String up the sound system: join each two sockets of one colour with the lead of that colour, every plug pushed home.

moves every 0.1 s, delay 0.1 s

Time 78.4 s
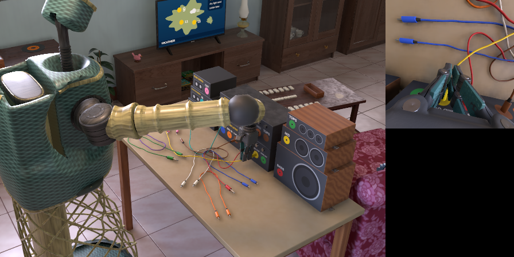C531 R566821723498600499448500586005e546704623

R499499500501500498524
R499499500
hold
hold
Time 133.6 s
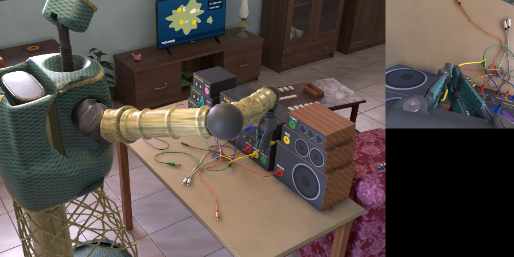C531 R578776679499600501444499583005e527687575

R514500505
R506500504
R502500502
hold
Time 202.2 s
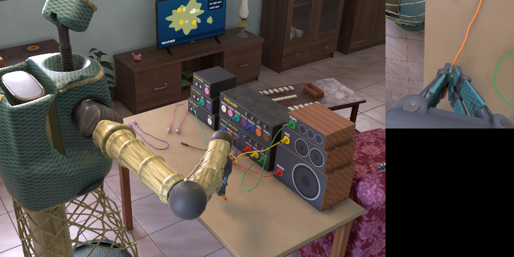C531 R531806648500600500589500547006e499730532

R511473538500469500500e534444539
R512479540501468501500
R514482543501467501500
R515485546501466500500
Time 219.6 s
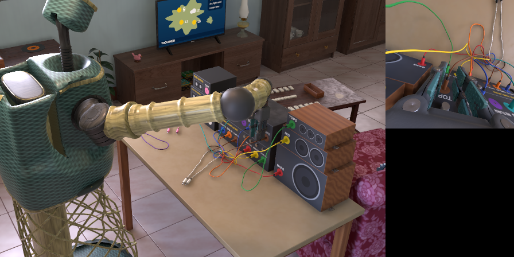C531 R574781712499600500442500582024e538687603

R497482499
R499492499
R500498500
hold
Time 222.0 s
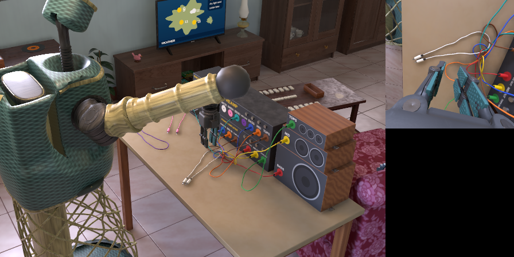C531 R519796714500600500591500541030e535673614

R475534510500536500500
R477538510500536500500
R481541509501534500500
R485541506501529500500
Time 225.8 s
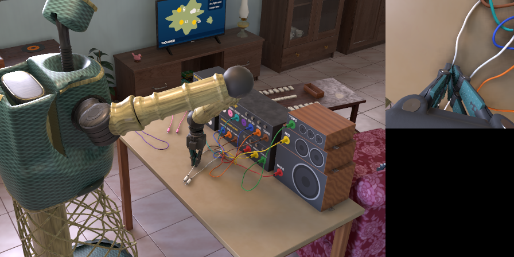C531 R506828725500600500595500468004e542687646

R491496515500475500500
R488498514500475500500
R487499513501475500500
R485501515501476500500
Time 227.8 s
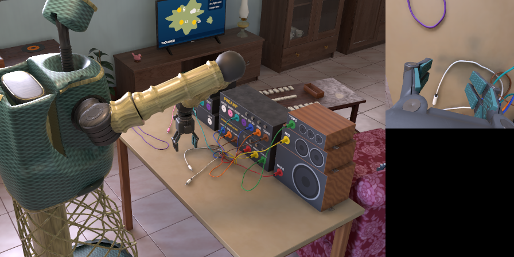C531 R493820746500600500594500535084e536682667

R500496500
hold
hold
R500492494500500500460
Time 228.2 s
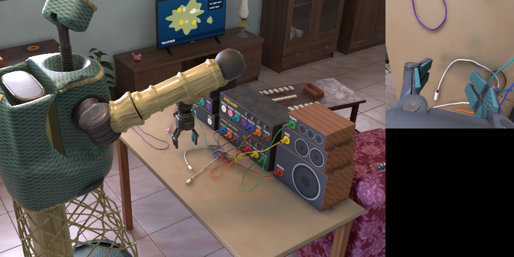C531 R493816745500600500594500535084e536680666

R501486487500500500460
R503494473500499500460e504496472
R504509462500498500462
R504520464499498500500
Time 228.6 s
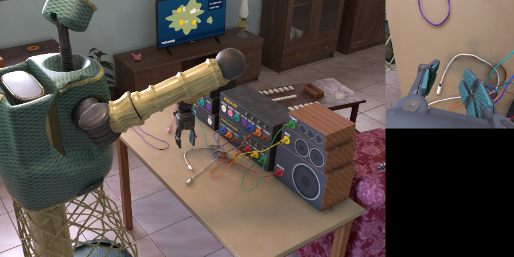C531 R494813739500600500594500535045e536678659

R503524473499498500500
R501521485
R500515493
R500509497
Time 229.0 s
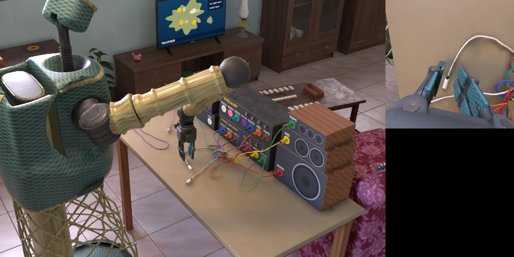C531 R495822727500600500593500538030e539682653

R500505499
R500502500
hold
hold
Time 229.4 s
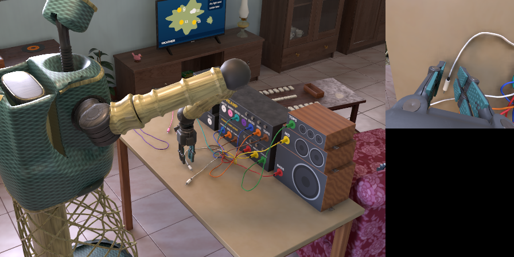C531 R496825726500600499593500538030e540684653

R500505502500500500488
R501510502
R501512501
R501511501501500500500
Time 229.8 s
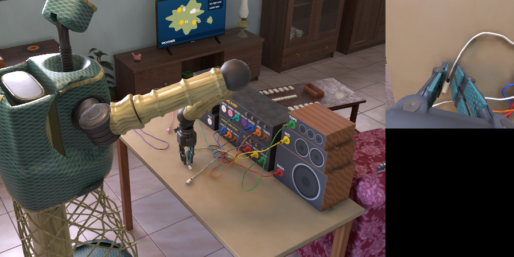C531 R496828727500600499593500538018e540686655

R500508500
R500505500
hold
hold
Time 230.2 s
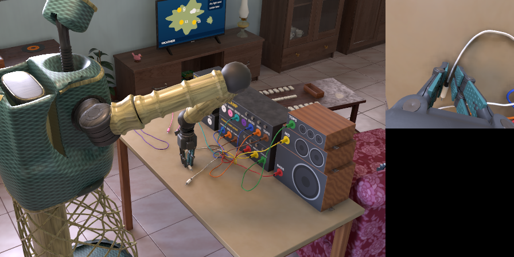C531 R496831727500600500593500538018e541688655

R499502502
R498502503
hold
R499502501500500500482
hold
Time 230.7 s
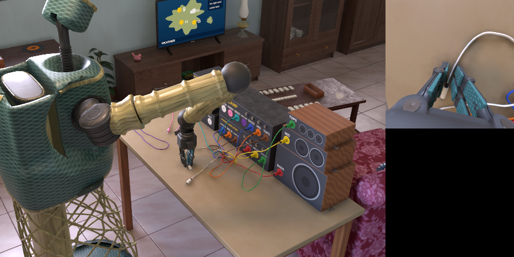C531 R496831727500600500593500538018e541688656

hold
hold
R500498501500499500500
R499486501500496500500
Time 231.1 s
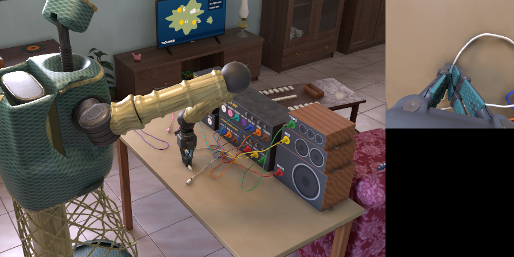C531 R496831728500600500593500538005e541688656

R499471503500492500500
R497455509500485500500e491470489
R495446516499478500500e489468491
R494448527499472500500
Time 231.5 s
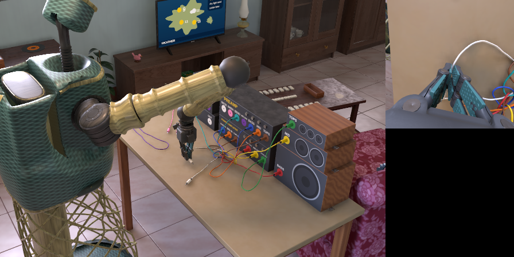C531 R495820729500600501587499550005e538680653

R494454537499468501500
R496465547500466501500
R498477554500466501500
R501491557500466500500
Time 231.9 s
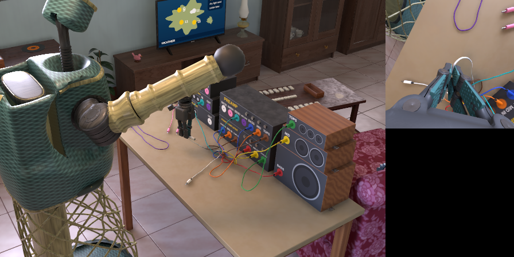C531 R493800744500600500555500583005e534671657

R504501558501466500500
R508510557501465500500
R511517555501465500500
R514524553501467500500
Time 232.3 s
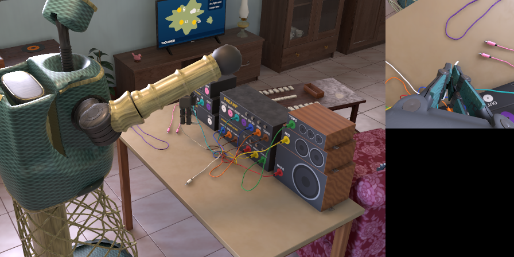C531 R495799769499600499507501600005e533680674

R516530551501468500500
R517535545501471500500
R517538537501476499500
R514535526502484499500
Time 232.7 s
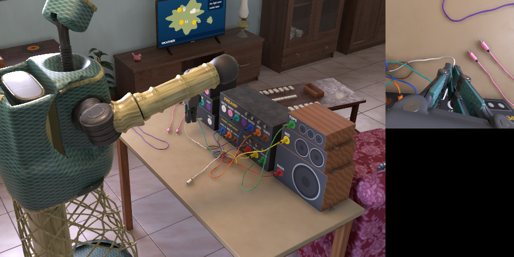C531 R501811791499600498460501592005e532697690

R511529516502490499500
R511517509
R511506506
R507501504500500500500
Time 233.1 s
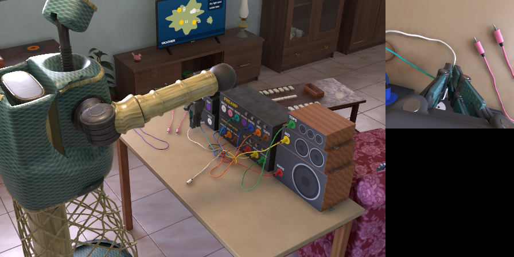C531 R506822799499600500445500583005e531708697

hold
hold
hold
hold
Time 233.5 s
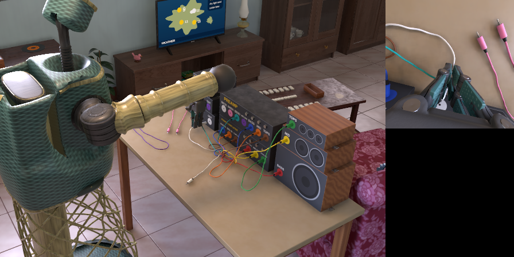C531 R508823801499600500445500583005e531709697

R502500501
R504500502
R505501503
R506501504
R505500504
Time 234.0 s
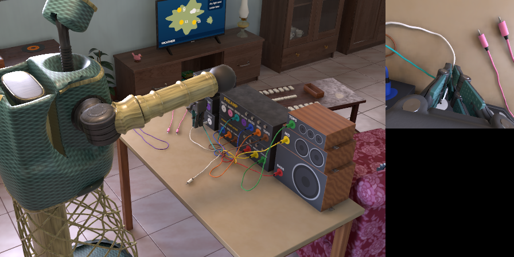C531 R510823801499600500445500583005e531710698

R504500503
R503500502
hold
hold
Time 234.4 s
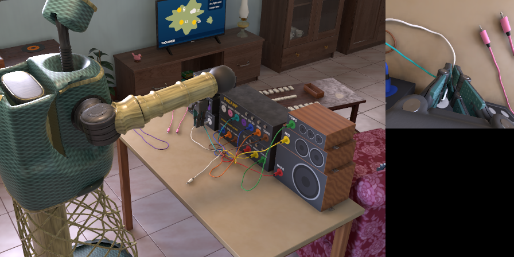C531 R511823802499600499445500583005e531710698

R501500501
hold
R503500503
R506500504
R508500505
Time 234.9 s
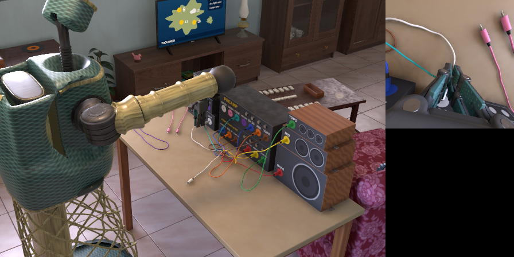C531 R512823803499600499445500583005e531711698

R509500506
R508500505
hold
hold
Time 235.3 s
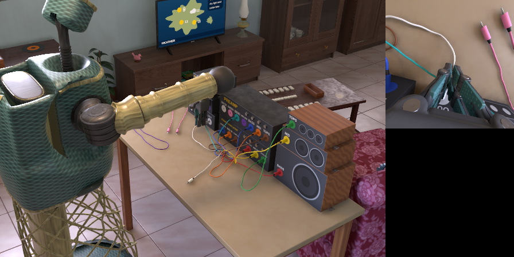C531 R513823804498600499445500583005e531712699

R507501504
hold
R504501502
R500501499501500498518
hold
R500500499
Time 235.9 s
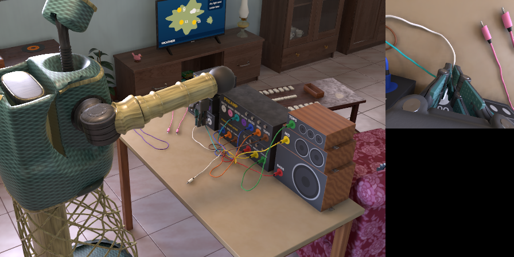C531 R513823804499600499445500583008e531711699

hold
R500499500
R500494501
R501486501
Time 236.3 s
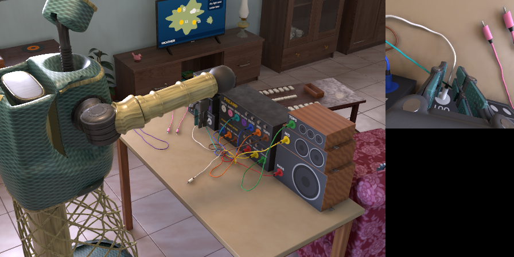C531 R513823803500600499445500583024e531711698

R501478501
R500473500
R498471499e499479494
R495470497500501500506
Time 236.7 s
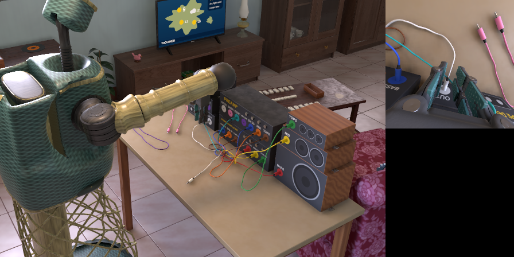C531 R513814804500600500445500583024e531706697

R491473491500503500500
R488476482500508500500
R488471471500517500500
R488464462500525501500
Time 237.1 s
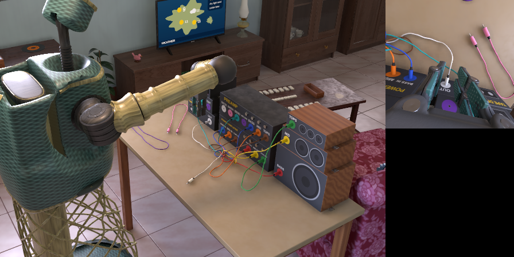C531 R510802799500600500450500586030e531696692

R491463456500531501500
R494467453499534500500
R496473453499534500500
R497478454499534501500
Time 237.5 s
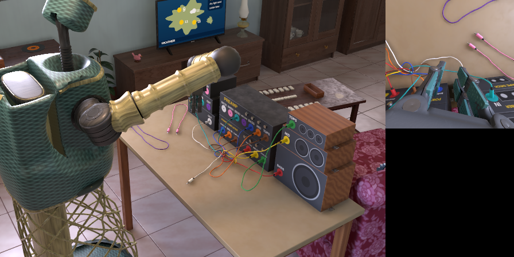C531 R506787781500600501491499600030e533680675

R497483455499535501500e496471462
R499489459499533501500
R499494474499520500500
R500498489499507500500
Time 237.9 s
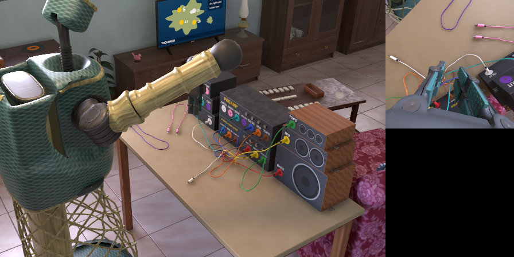C531 R505780762500600501540499592030e532667659

hold
hold
hold
hold
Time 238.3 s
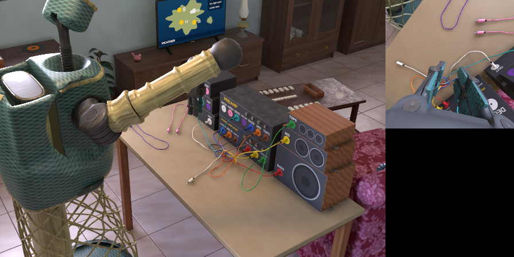C531 R505779759500600500546500589030e531666656

R499500490500507500500
R500500480500515500500
R500499476500517500500
R499500476500518500500
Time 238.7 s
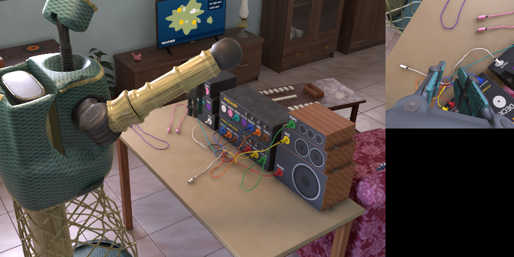C531 R505780755500600500555500583030e531664653

R500505469500524500500
R500509461500531500500
R500514457499534500500
R501518458499534500500
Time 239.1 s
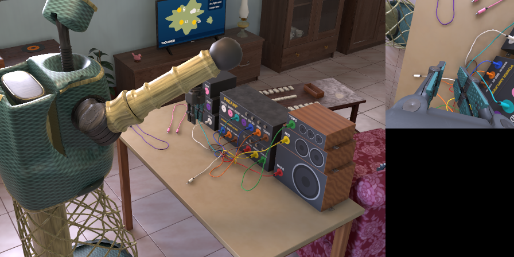C531 R505782741500600501581500558030e530660642

R501523460500534500500
R501527461500534500500
R501531462499534500500
R501535463499534499500
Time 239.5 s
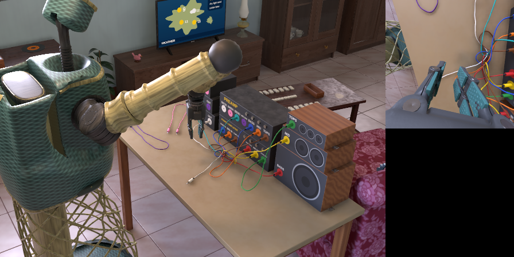C531 R506792723500600501599500510030e529658633

R501541465499534499500
R501545467500533500500
R501545471500528500500
R501542477499523500500
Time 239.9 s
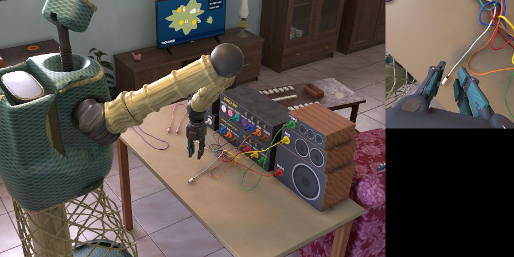C531 R506809708500600501592500460030e531662632

R500531487499515500500
R499521494500507499500
R499511497
R500505499500501500500
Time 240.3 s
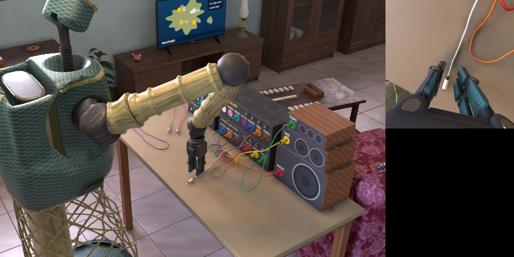C531 R507824701500600500580500439030e536671634

R500502500
hold
hold
hold
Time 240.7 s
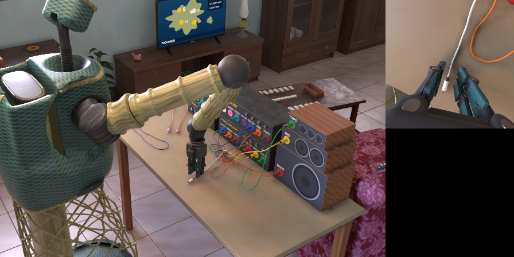C531 R507826701500600500579500439030e537672634

hold
R501505501500499500488
R501510502500498500500
R501512501
R500511500
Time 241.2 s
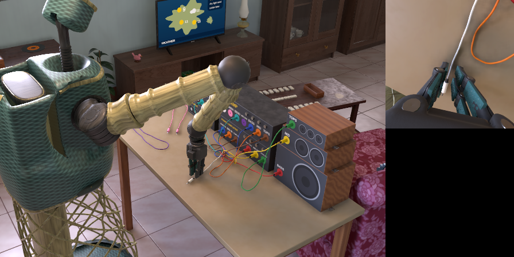C531 R507828701500600500580500440018e537674636

R499508500
R499504501
R500502501
hold
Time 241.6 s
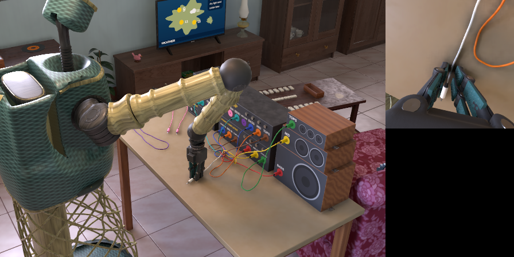C531 R507831701500600500580500440018e539677637

R500501500
hold
R500501500500500500491
R500501500500500500491
R500501500500500500485
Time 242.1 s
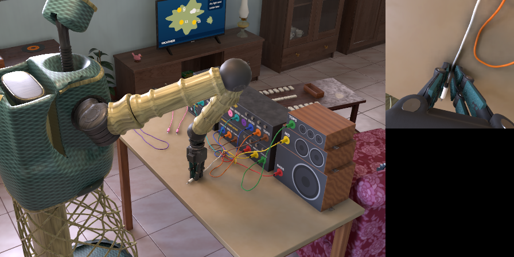C531 R507831701500600500580500440009e539677637

hold
hold
hold
R500498501500499500500
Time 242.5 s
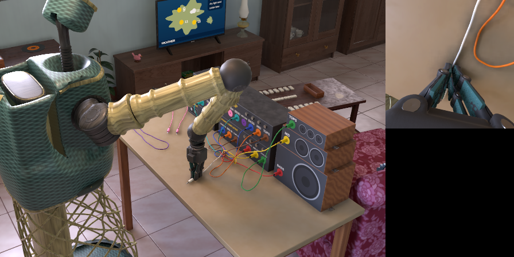C531 R507831701500600500580500440006e539677637

R500486501500494500500
R500472503500488500500
R500460507500478500500
R500457512499470500500e483466494
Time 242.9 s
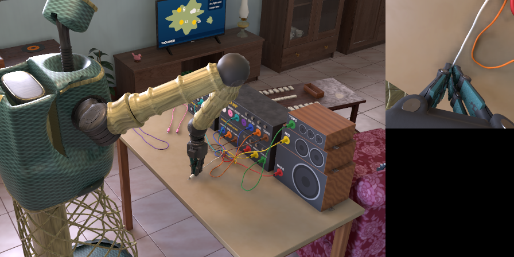C531 R507823702500600501588501452006e536671636

R501460518499467500500
R502465522500466500500
R503470525500465500500
R503474527500465500500
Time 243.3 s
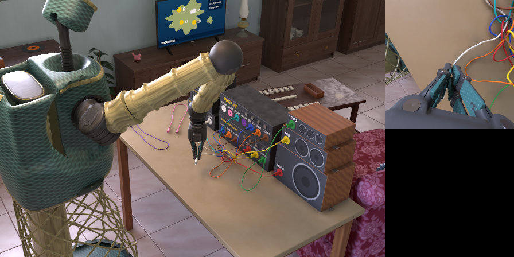C531 R508806710500600500600500500006e530659634

R502479529500465501500
R503483530500465501500
R503486530500465500500
R503487532500465500500
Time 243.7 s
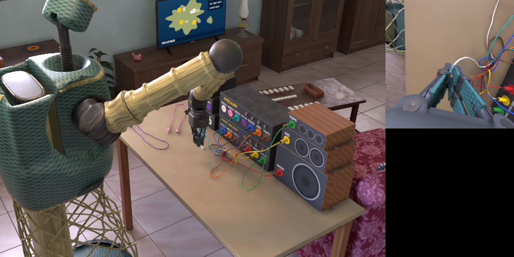C531 R509797722500600500586500551006e529659635

R503489533500466500500
R504490533501466500500
R505492532501465501500
R505493533500465500500
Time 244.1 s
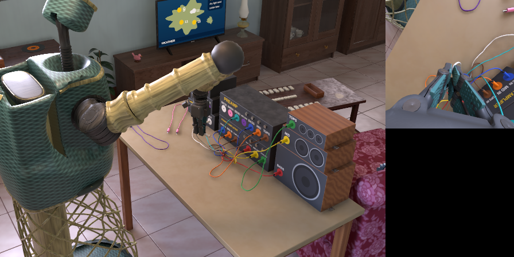C531 R511793737500600500549500587006e532663642

R505495535500466500500
R506495537500466500500
R508496538501465500500
R509497539501465500500
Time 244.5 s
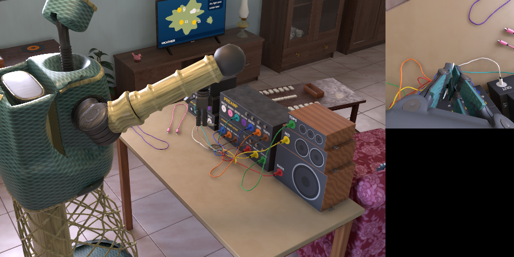C531 R513790752500600499499501600006e534669651

R511498540501467500500
R514499541501470500500
R517500534500477500500
R518501526500485500500
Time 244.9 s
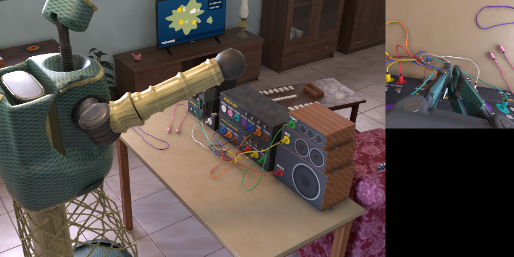C531 R519789769499600499453500589006e536678662

R515501516501492499500
R511500509
R506500504
hold
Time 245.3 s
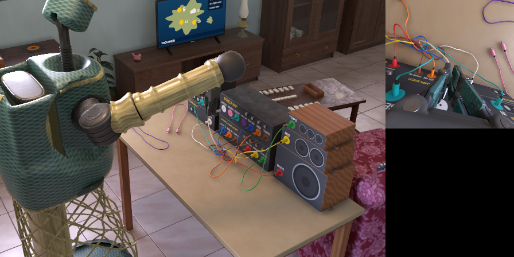C531 R525790776500600500445500583006e536682667

hold
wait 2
R501499501500498500500
R503498502500496500500
R504499502
